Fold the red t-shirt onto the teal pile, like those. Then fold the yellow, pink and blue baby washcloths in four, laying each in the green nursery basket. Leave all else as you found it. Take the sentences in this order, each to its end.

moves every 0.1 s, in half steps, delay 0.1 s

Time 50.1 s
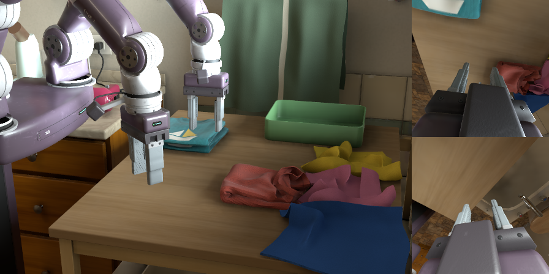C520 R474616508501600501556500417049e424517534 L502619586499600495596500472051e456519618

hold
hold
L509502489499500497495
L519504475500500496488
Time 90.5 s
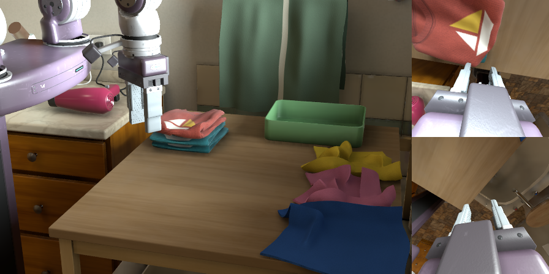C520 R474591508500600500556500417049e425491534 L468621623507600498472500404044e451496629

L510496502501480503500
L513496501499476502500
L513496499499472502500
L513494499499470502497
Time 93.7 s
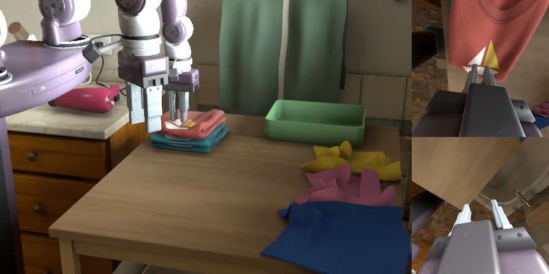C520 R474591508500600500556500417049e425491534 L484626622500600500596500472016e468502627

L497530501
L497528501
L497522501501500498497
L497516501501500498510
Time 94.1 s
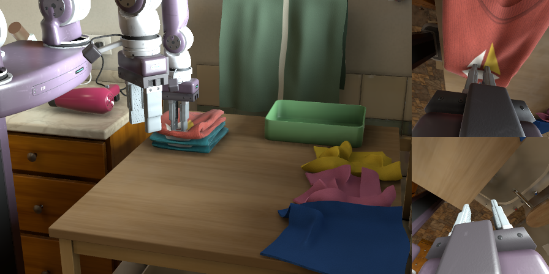C520 R474591508500600500556500417049e425491534 L485632621500600500596500472016e472507626

L497514503500500500510
L497514503
hold
L497514503499500502512
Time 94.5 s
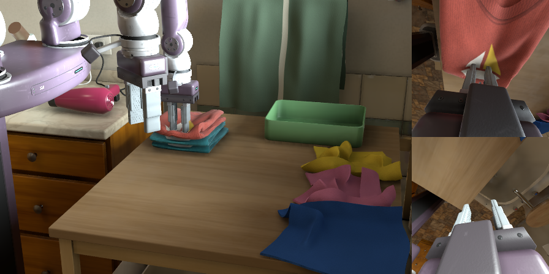C520 R474591508500600500556500417049e425491533 L485633621501600500596499472022e472508625

hold
L494514504
hold
L494514504499498502513
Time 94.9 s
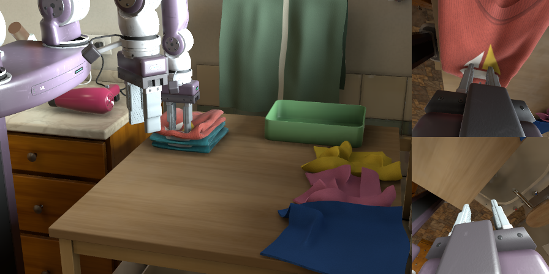C520 R474591508500600500556500417049e425491533 L485633621501600500596499471031e472508625

hold
L491514505499500502513
hold
L491514505499500502513
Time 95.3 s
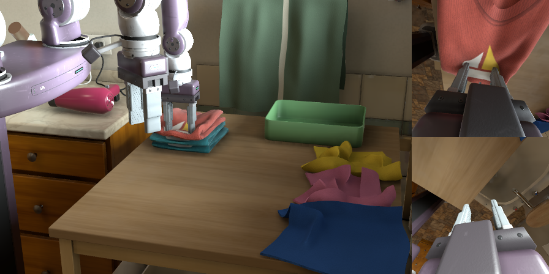C520 R474591508500600500556500417049e425491533 L485633621501600500596499472051e472508626

hold
L491516505501500503513
hold
L490514504499498502513
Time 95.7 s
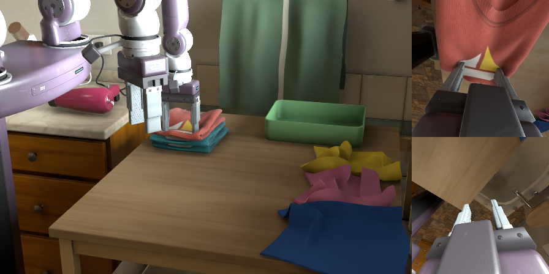C520 R474591508500600500556500417049e425491533 L485633621501600500596499471071e472508626

hold
L491516507500500500513
hold
L491514505
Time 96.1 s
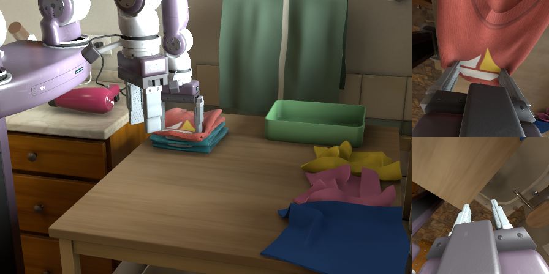C520 R474591508500600500556500417049e425491534 L485633621501600500596499472091e472508626

hold
hold
hold
L493514506
L493506506
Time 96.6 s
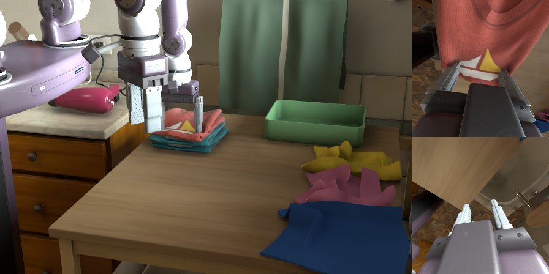C520 R474591508500600500556500417049e425491534 L485633621501600500596499472091e472507625

L493496506
L496486505
L498474504
L500466500
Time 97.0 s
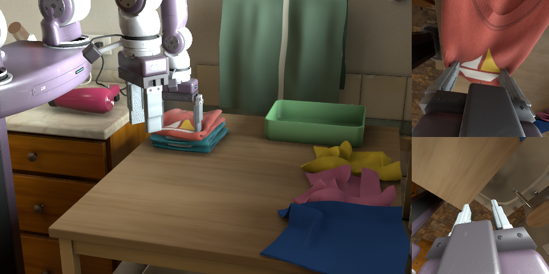C520 R474591508500600500556500417049e425491534 L484631622500600500596500472093e471506626

L500466500
L500468500
L503472499
L503476493500502500500
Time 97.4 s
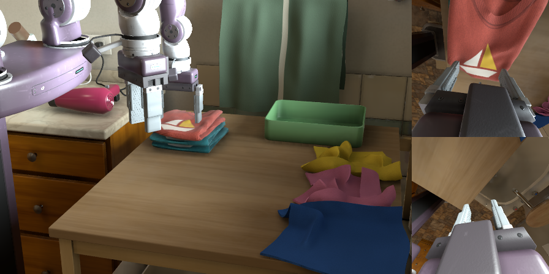C520 R474591508500600500556500417049e425491534 L484624621501600500596499472094e466500627

L505478487500508500494
L506478474500514500500
L509478463499520502494
L514480452500524500500
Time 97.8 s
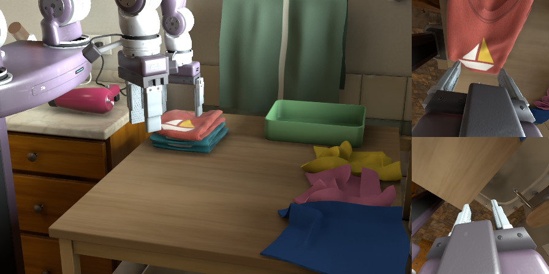C520 R474591508500600500556500417049e425491534 L486620618501600500594499467088e463497626

L514480445500528500493
L514482441500532500500
L515482439500532500493
L514484441500532500500
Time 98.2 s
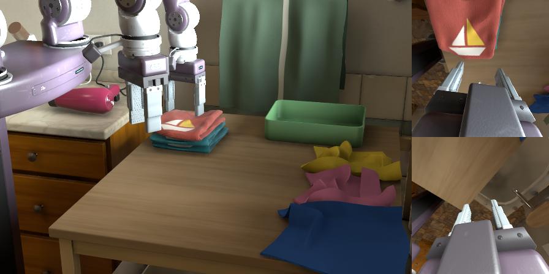C520 R474591508500600500556500417049e425491534 L489615607501600500585500448075e460496621

L516484442497532501495
L514488447497530501500
L511490453498526499500
L509492463498520499500
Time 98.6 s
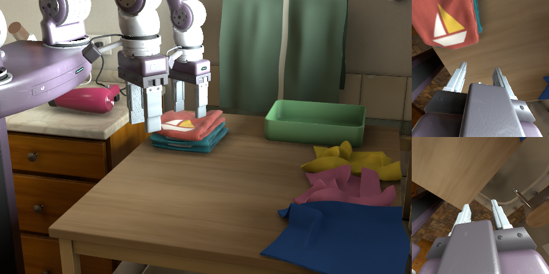C520 R474591508500600500556500417049e425491534 L492612594500600500571500430063e459498615

L505494474500514500500
L501496487500508500500
L499498497498502499497
hold
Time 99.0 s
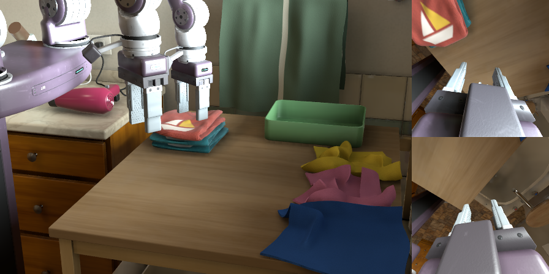C520 R474591508500600500556500417049e425491534 L494611588500600501562500422063e459499612

hold
hold
hold
R519504521502504496500 L523500508503502497500
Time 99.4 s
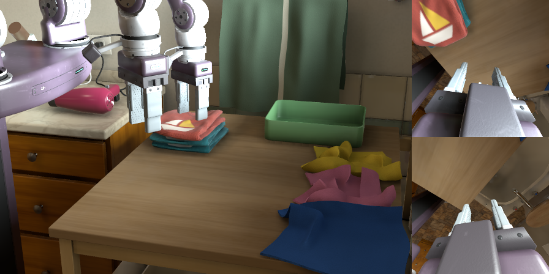C520 R474591508500600500556500417049e425491534 L494611588500600500563500422060e459499612

R540510543506508492497 L546500515506506492496
R556514556507508488500 L560504521509508489500
R562516563509510484497 L567504522510510487494
R567518567510512482500 L573504522510510487500
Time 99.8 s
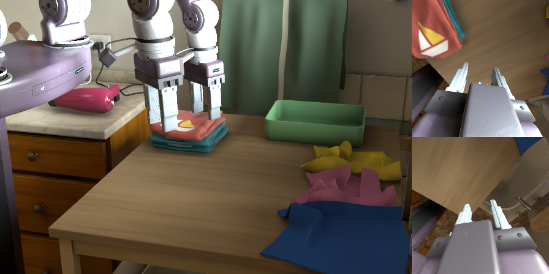C520 R483594516506600504551500414043e428493535 L504612591506600505559500419052e462501612

R570520571510512482500 L577506524509510484497
R575522575510512482500 L583508524510510482500
R578524578510512481494 L587508526510510481497
R581524580509514478500 L587510526510510481500
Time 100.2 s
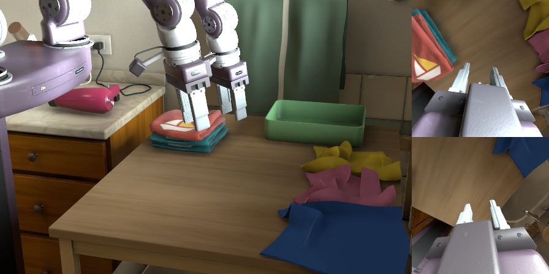C520 R499599531518598509543500410037e435497540 L521614595517598511553500415046e468507613

R582526583509514478500 L588510528510512481497
R584526583509514478500 L588512528510512481500
R583526581510514476495 L589512527509510480497
R582526578508514475500 L585512525509510480500
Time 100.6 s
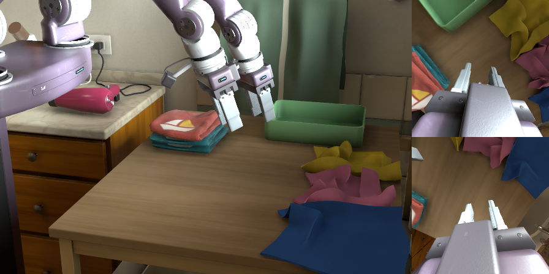C520 R517605548533594512534500406032e443505547 L540616601530594516546500411040e474516614

R581528576508512477500 L581512524509510480500
R578528572507512479500 L575514523508510482500
R571526567507512479496 L571514521507508483497
R565526562505510478500 L563514520506506485500
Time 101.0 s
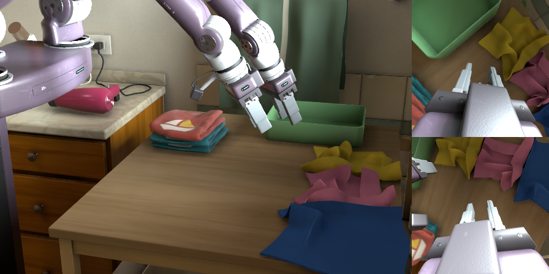C520 R534612563548587512524500403028e451515555 L557620606542589519540500408037e480526616

R561526556504508480500 L553514518505506487500
R554526547503506484500 L544514514503504488500
R547524537504506486500 L535516510502502490500
R538524529504504486500 L527520509503502493500
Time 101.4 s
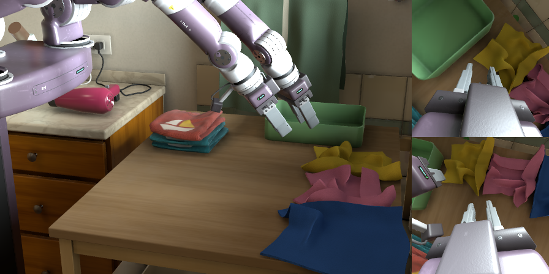C520 R547618574558581511519499402028e458526562 L568623610549585520538500407037e484536618

R529522519503504488500 L523522508502502494500
R521522511502502490500 L519526506
R518524508501500492500 L515530506500500496500
R516524504500500494500 L513532505502500494500
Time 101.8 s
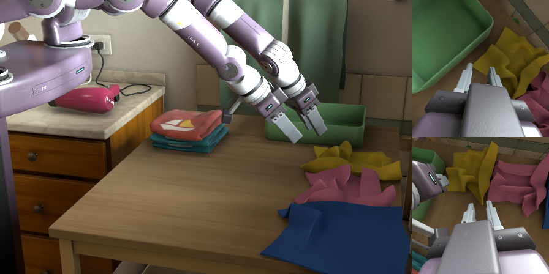C520 R553623577564576511517500401028e461535564 L573629611551583520537500407037e486545619

R512526503500500494500 L511530505
R512526503500500494500 L506522502
R510524502 L502514501499500497500
R506522500502500496500 L500506500
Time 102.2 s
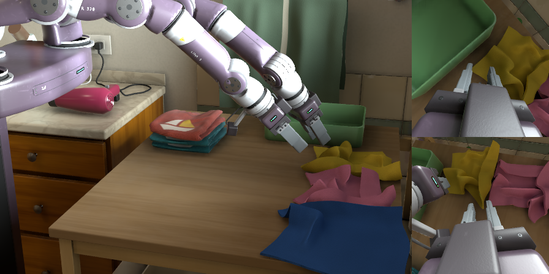C520 R556629578567574511517499401028e462544565 L576635612553582521537500407037e487554619

R506518500 L497502501
R503514499500500496500
R501508498
R500502500
